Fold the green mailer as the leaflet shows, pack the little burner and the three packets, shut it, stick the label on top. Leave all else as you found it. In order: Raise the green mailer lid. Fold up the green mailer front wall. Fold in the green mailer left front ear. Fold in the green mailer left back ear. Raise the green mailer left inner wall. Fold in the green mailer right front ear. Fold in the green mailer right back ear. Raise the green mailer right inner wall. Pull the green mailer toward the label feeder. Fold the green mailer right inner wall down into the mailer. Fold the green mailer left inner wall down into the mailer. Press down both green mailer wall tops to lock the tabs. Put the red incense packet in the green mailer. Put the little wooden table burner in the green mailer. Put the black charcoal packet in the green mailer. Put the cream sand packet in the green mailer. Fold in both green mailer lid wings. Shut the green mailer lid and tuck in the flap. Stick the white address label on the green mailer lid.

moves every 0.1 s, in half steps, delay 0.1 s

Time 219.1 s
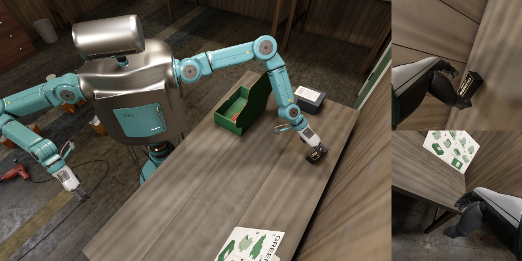C552 R365717349509600502556496417062t515508624i521586625m504585625e287658408 L613733398541590514446512583073t515497625i521410625m504409625e553639456

L532552495t500497500i500504500m500505500
L525538497t500501500i500501500m500500501
L516524500500500500500t500497500i500503500m500501500
L506510499t500500499i500501500m500502500
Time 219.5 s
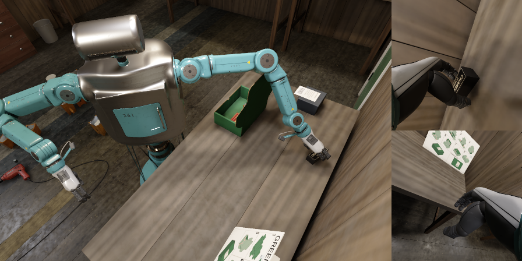C552 R365717349509600502556496417062t515508624i521586625m504585625e287658408 L619743397542590514445512583066t515494625i521414625m504412626e555651450

Lt500499500i500501500m500501500
Lt500495500i500504500m500503500
Lt500496500i500502500m500503500
Lt500496500i500505500m500505500
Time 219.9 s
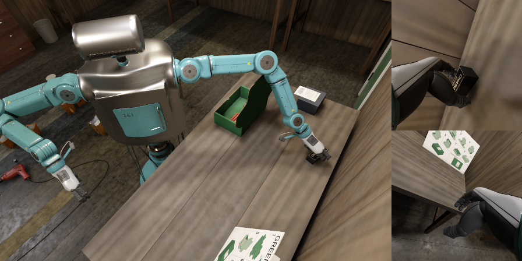C552 R365717349509600502556496417062t515508624i521586625m504585625e287658408 L619743397542590514445512583060t515491625i521417625m504415625e555651450

Lt500496500i500505500m500505500
Lt500496500m500505500
Lt500496500i500505500m500505500
Lt500496500i500505500m500505500
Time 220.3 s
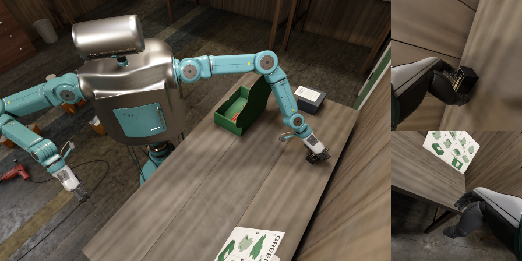C552 R365717349509600502556496417062t515508624i521586625m504585625e287658408 L619743397542590514445512583049t516486624i521423625m504421626e555651450

Lt500496500i500505500m500505500
Lt500496500i500505500m500505500
Lt500496500i500505500m500505500
Lt500496500i500505500m500505500
